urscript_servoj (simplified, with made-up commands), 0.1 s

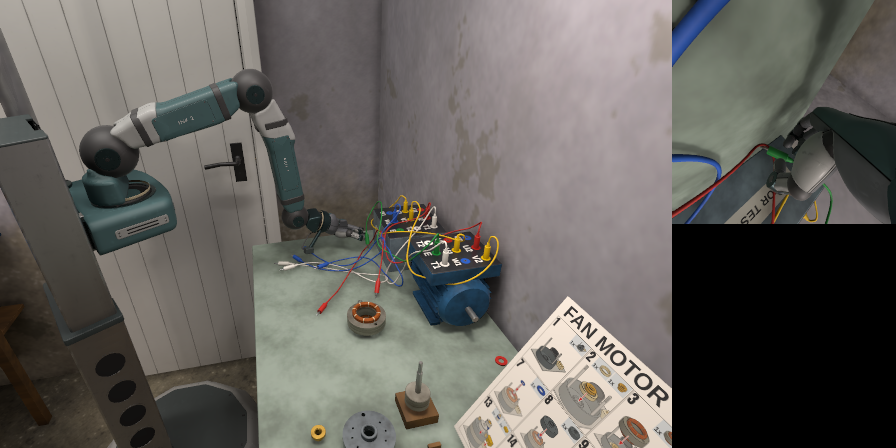R joints 20 67 107 -59 -102, 624 -241 31, 53 -82 -22, 72 57 -39, 11, tips 17 29 106, 18 66 108, 6 43 74. Torso joints 754. Base. Camera -112 -967 657, 56 67 -49, 75 -66 -3
servoj([0.3457, 1.1722, 1.8610, -1.0377, -1.7729])
rq_move(226)
set_thumb([0.017, 0.029, 0.106])
set_index([0.018, 0.066, 0.108])
set_middle([0.006, 0.043, 0.074])
set_torso([0.754])
set_base([0.000, 0.000, 0.0000])

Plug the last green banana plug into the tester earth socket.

servoj([0.3537, 1.1799, 1.8347, -1.0215, -1.7821])
rq_move(227)
set_middle([0.006, 0.043, 0.075])
set_base([0.000, 0.000, -0.0002])
